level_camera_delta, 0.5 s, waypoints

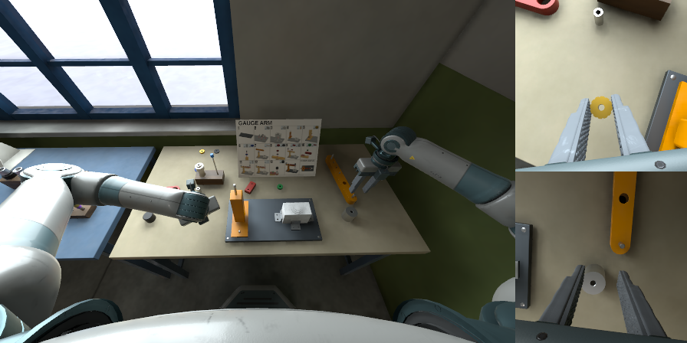R 420 595 400, 0 100 0, 100 0 2, 46. L -223 656 321, -20 91 37, 87 -1 49, 29. Base. Head 0 50. Camera 736, 0 77 64, 100 0 0

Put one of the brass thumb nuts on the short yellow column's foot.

R501501500 L624465438499425501471 B500500500 E500500
